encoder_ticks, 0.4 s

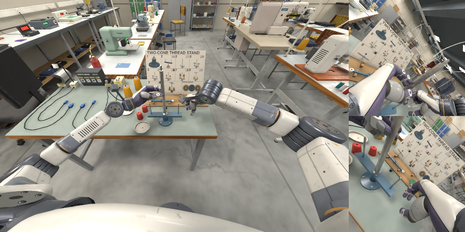R joints 73 26 -77 99 -131 71 -133, 586 -8 101, 0 0 -100, 90 43 0, 28, tips 15 25 124, 24 69 126, 6 68 125, -10 40 66, -21 39 60. L joints 23 52 -30 110 99 -15 47, 575 143 212, 15 -99 -2, -99 -15 -1, 11, tips 15 -34 125, 23 -60 125, 6 -60 126, -10 -42 56, -22 -42 51. Torso joints 608. Camera 128 12 558, 66 10 -74, 15 -99 0
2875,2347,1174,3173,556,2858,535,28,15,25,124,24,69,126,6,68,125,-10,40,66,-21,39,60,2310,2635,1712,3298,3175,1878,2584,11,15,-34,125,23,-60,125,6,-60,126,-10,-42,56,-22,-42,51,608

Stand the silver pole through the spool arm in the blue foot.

2875,2346,1174,3170,557,2856,533,28,15,25,124,24,69,126,6,68,125,-10,40,65,-21,39,59,2312,2565,1787,3221,3321,1705,2408,0,16,-49,120,23,-55,123,6,-52,123,-10,-42,57,-22,-42,51,608
